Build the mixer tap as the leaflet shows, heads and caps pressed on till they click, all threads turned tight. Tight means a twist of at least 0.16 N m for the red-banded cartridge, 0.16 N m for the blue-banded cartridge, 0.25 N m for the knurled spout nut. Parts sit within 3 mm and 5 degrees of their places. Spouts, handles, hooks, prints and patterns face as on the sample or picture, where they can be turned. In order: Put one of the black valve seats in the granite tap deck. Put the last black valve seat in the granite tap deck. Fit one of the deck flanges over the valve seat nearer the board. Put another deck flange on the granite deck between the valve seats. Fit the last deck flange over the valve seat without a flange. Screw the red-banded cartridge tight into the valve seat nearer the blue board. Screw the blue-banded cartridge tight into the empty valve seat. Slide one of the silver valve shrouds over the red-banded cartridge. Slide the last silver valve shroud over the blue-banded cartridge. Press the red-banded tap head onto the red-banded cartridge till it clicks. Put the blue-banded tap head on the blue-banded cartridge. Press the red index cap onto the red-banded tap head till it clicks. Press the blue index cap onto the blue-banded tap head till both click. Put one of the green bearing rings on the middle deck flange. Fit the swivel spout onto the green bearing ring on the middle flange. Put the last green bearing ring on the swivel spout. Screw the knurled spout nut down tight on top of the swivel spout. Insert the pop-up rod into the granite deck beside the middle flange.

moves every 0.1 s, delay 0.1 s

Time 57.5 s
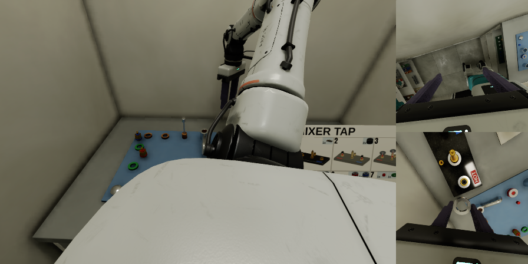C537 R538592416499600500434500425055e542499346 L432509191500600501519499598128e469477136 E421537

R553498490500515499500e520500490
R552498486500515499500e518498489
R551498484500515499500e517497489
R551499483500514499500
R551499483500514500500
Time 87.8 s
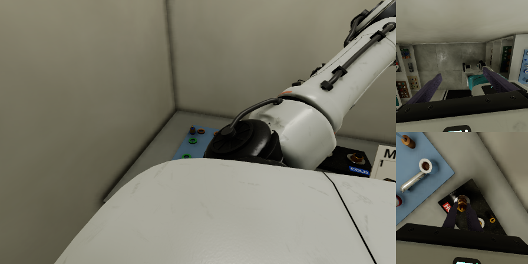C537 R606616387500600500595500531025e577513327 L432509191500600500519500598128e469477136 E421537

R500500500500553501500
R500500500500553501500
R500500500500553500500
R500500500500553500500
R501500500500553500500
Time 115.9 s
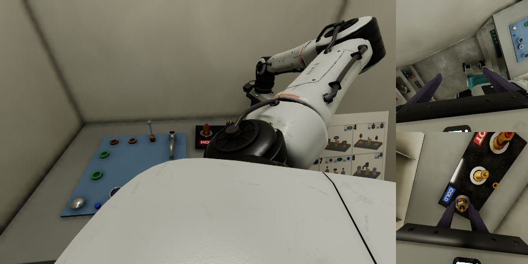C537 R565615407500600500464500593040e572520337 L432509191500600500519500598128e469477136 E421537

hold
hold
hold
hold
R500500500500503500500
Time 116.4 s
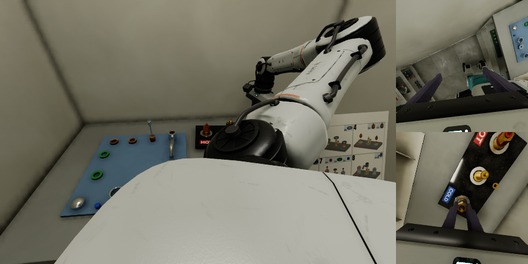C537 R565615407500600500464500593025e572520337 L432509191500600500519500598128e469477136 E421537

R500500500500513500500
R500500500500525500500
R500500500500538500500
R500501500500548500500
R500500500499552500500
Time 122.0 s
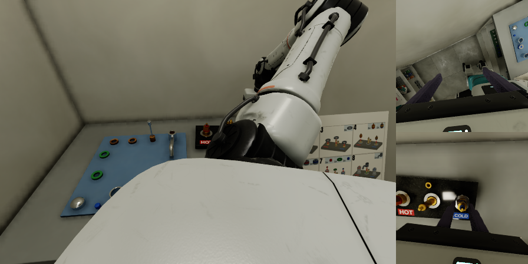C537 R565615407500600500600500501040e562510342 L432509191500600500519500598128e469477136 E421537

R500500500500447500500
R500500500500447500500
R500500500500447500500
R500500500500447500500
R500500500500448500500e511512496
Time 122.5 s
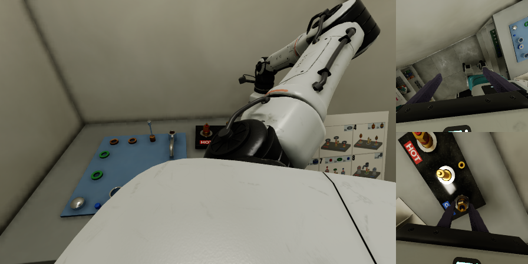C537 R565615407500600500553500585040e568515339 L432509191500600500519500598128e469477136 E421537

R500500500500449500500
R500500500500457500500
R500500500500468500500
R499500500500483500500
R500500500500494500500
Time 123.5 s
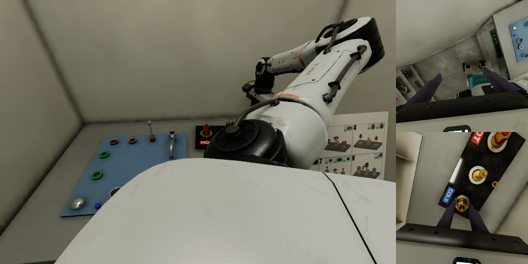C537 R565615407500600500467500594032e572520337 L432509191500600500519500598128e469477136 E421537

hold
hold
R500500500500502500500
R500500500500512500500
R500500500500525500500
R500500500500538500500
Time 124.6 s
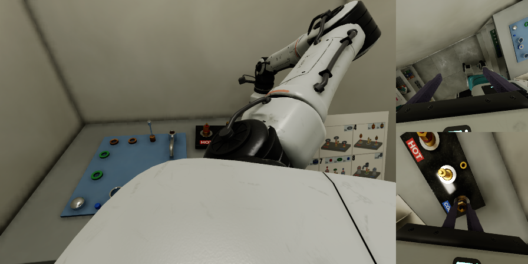C537 R565615407500600500565500576025e568515339 L432509191500600500519500598128e469477136 E421537

R499500499500553500500
R499500499499553500500
R499500499500553500500
R499500499500553500500
R499500499499553501500
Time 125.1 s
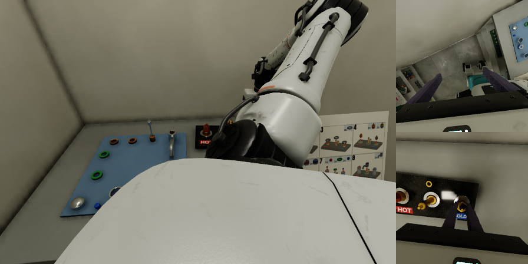C537 R565615407500600500599500486025e561510342 L432509191500600500519500598128e469477136 E421537

R499501499500553501500
R499501499500553500500e488495505
R499501499500553500500
R498501499500553501500
R498501499500553501500
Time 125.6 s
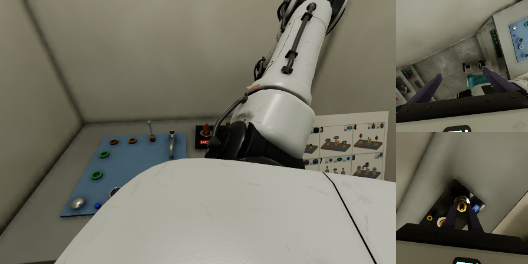C537 R565615407500600500542500409025e553506345 L432509191500600500519500598128e469477136 E421537

R498501499500553501500
R498501500500553501500
R498501500500553501500
R498501500500553501490
R498501500500553501500
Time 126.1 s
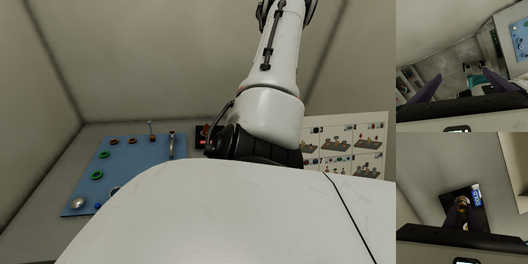C537 R565615407500600500446500416025e544505349 L432509191500600500519500598128e469477136 E421537

R498501500500553500500e487501505
R498501500500552500500
R499501500500551501500
R499501500500543501500
R499501500500532500500
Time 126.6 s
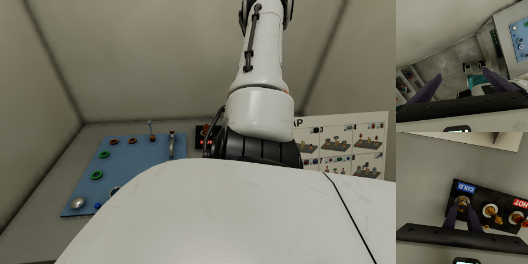C537 R565615407500600500400500497025e536505352 L432509191500600500519500598128e469477136 E421537

R499501500500518500500
hold
hold
R499501500500499500515
hold
hold
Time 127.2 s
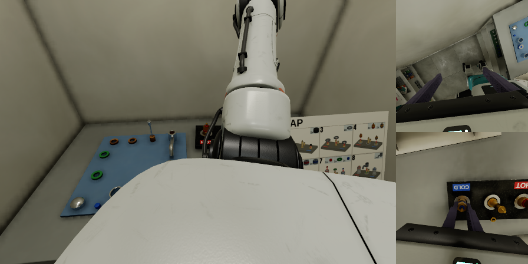C537 R565615407500600500402500519025e533506353 L432509191500600500519500598128e469477136 E421537

hold
hold
hold
R500499501500498500500
R500499501500488500500
R500500500500474500500
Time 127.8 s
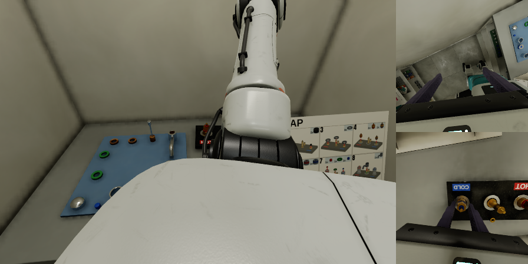C537 R565615407500600500401500515040e533506353 L432509191500600500519500598128e469477136 E421537

R501500500500460500500
R501500500500450500500
R500500500500446500500
R500500500500445500500e520498492
R500499500500445500500
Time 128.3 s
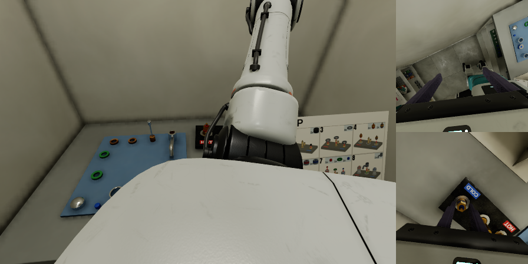C537 R565616407500600500423500436040e539505351 L432509191500600500519500598128e469477136 E421537

R501499500500446500500
R500500500500446500500
R500500500500445500500
R500500500500445500500
R500500500500445500500
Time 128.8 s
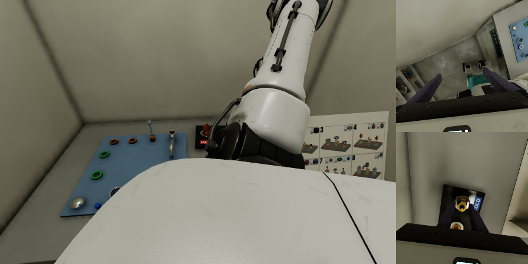C537 R565615407500600500515500401040e549505347 L432509191500600500519500598128e469477136 E421537

R500500500500445500500
R500500500500445500500
R500500500500445501500
R500500500500446501500e519509492
R500500500501446500500
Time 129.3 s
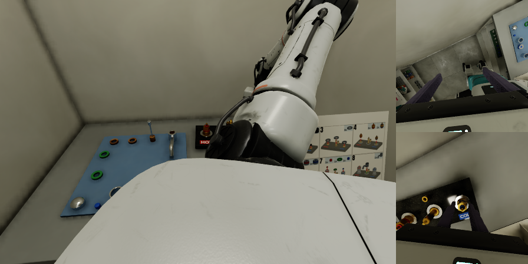C537 R565615407500600500593500463040e557508344 L432509191500600500519500598128e469477136 E421537

R500500500500445500500
R499500500500445500500
R500500500500447500500
R500500500500456500500
R500500500500467500500
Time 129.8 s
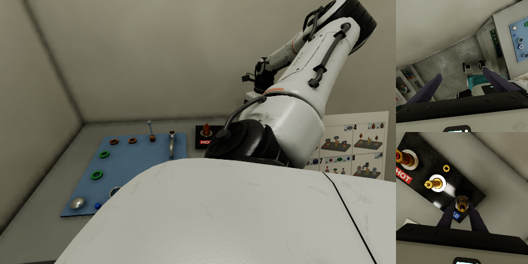C537 R565615407500600500581500559040e565513340 L432509191500600500519500598128e469477136 E421537

R500500500500482500500
R500500500500494500500
hold
R500500500500500500477
hold
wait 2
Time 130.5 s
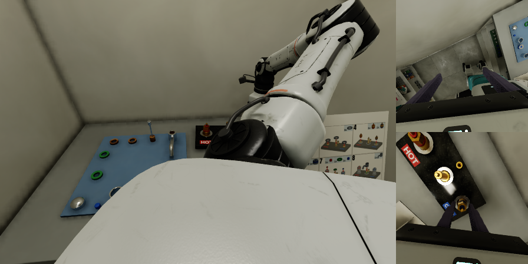C537 R565615407500600500565500576040e567515340 L432509191500600500519500598128e469477136 E421537

hold
hold
R500500499500502500500
R500500499500512500500
R500501499500524500500
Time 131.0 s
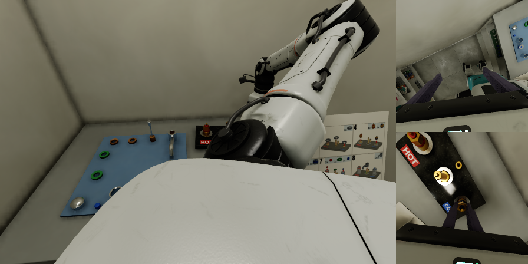C537 R565615407500600500568500574025e567514340 L432509191500600500519500598128e469477136 E421537

R499501499500537500500
R499501499500546500500e492494504
R499501499500550500500
R499501499500551500500
R499501499500551500500
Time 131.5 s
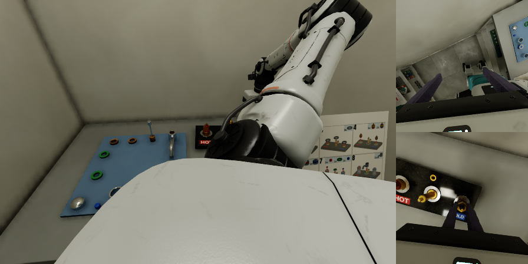C537 R565615407500600500600500506025e563511341 L432509191500600500519500598128e469477136 E421537

R499501499500551500500
R499501499500552500500
R499501499500552500500
R499501499500551500500
R499501499500551500500
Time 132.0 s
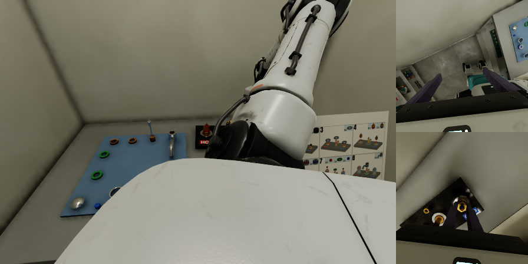C537 R565615407500600500562500422025e555507345 L432509191500600500519500598128e469477136 E421537

R498501499500551500500e487497506
R498501499500551500500
R498501500500552501500
R498501500500552500500
R498501500500551500500
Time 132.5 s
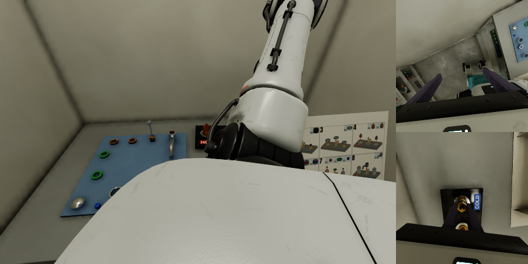C537 R565616407500600500472500404025e547505348 L432509191500600500519500598128e469477136 E421537

R498501500500549501500
R499501500500542500500
R499501500500532500500
R498501500500518500500
hold
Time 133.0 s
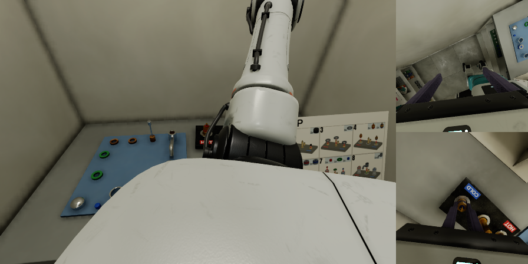C537 R565616407500600500415500447026e539505351 L432509191500600500519500598128e469477136 E421537

hold
R499501499500503501518
hold
hold
hold
hold
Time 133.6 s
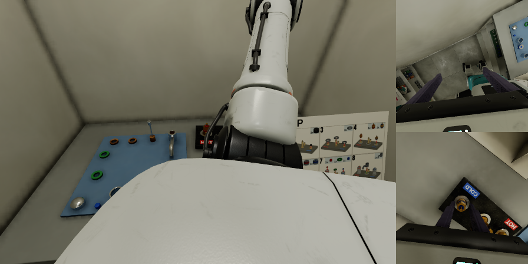C537 R565616407500600500414500450044e539505351 L432509191500600500519500598128e469477136 E421537

hold
hold
R500490501
R500479501
R499464500
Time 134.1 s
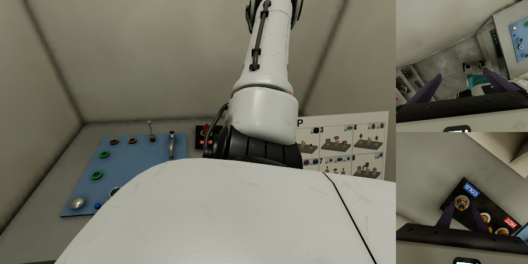C537 R565613407500600500413500450044e539504351 L432509191500600500519500598128e469477136 E421537

R495455499500499500518e496477485
R482456500500496500500e491476484
R467465500500492500500e484478487
R454481500499488500500e480483491
R446496500499484500500
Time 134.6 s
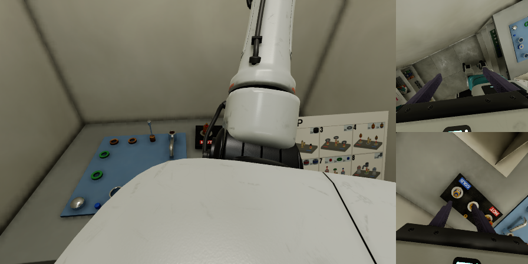C537 R554592407500600501418501443062e534493344 L432509191500600500519500598128e469477136 E421537

R444504500500483500500
R444504500500483501500
R445504500500483501500
R445504501500483501500
R444505499500483500500
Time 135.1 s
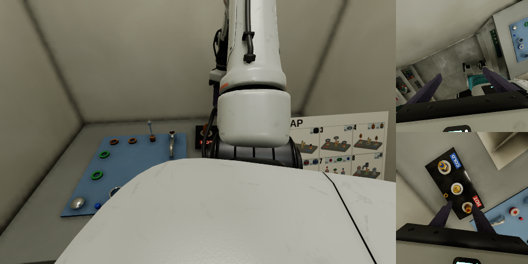C537 R524594407500600500440500420062e522489342 L432509191500600500519500598128e469477136 E421537

R444505497500483500500
R445505493500483501500
R446505489500483501500
R448505483500483501500e489499498
R450506478500483501500e499500499
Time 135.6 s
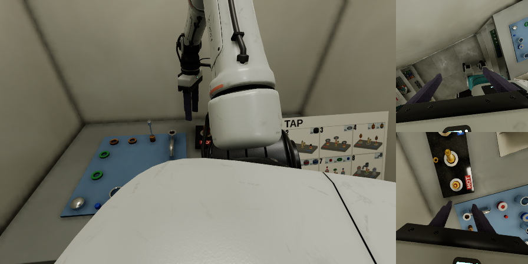C537 R494597404501600500469500405062e510489342 L432509191500600500519500598128e469477136 E421537

R453506472500484501500e506500501
R456507467500484501500e507501502
R460507463500483501500e508501502
R464507459499483500500e508503503
R468507455499483500500e505501502
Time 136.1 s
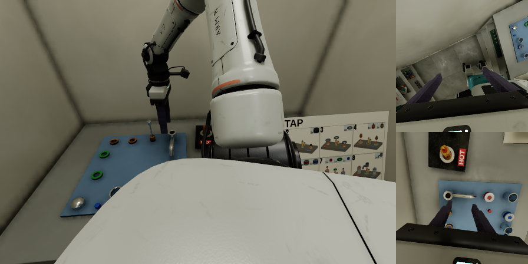C537 R470601386501600500501500400062e511489342 L432509191500600500519500598128e469477136 E421537

R472507452500483501500e503501502
R475507451500483501500e501502502
R477507450499483500500e496502501
R477508450499483500500e488501499
R477508450499483501500e486503501
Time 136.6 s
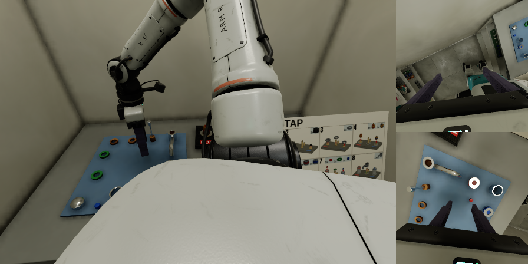C537 R455604360501600501533500405062e511490343 L432509191500600500519500598128e469477136 E421537

R477507449499483501500e483504501
R478507450499483500500e480508502
R480509454500483500500e480512505
R482510461499484501500e481513506
R488511475499487501500e483510503
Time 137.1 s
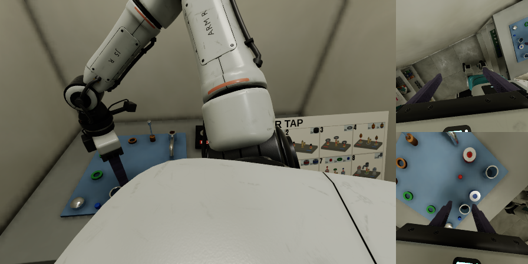C537 R443609334500600501561500421062e501492343 L432509191500600500519500598128e469477136 E421537

R494512487499490500500
R497508495499494500500
hold
hold
hold
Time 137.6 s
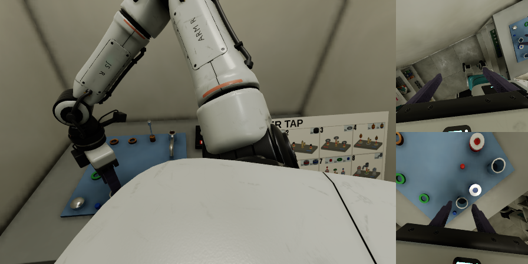C537 R440613328500600500571500429062e494496344 L432509191500600500519500598128e469477136 E421537

R501506501
R501512501
R500519501
R500522501e490512504
R500518500e494514507
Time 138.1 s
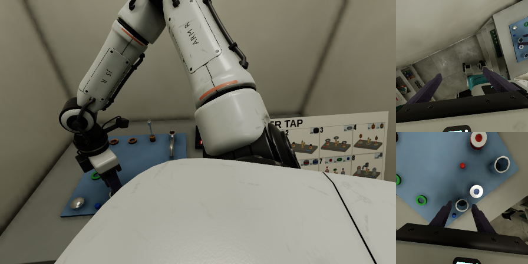C537 R440619329500600500571500429062e492498344 L432509191500600500519500598128e469477136 E421537

R500512500e497511507
R500506500e499505504
hold
hold
R500500500500500500471
hold
